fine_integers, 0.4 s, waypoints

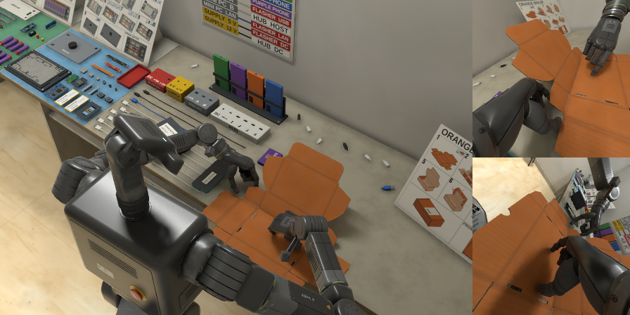R 413 -136 797, 27 0 -96, 9 100 2, 52, tips 14 1 124, 19 92 126, 6 44 74, -10 40 66, -21 39 60. L 499 74 809, -31 -36 -88, -61 78 -11, 26, tips 15 -18 124, 16 -76 125, 6 -44 73, -10 -40 64, -21 -40 57. Base. Camera -507 -666 2299, 54 41 -73, 58 -81 -3
41303,-13565,79709,1313,28675,175,5204,1365,69,12364,1881,9177,12559,621,4370,7385,-966,4023,6577,-2097,3870,6003,49944,7350,80874,8426,-25597,3528,2649,1520,-1832,12384,1551,-7588,12490,617,-4375,7276,-990,-4001,6407,-2144,-3968,5748,0,0,0

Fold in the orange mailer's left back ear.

40937,-13992,78061,840,29107,-8,5049,1573,260,12465,2681,9077,12658,635,4373,7385,-971,4002,6575,-2072,3862,6010,46865,8229,82374,6749,-27785,3307,3214,1520,-1386,12398,1557,-7909,12503,616,-4400,7408,-1001,-3986,6515,-2144,-3968,5948,2,-81,-3
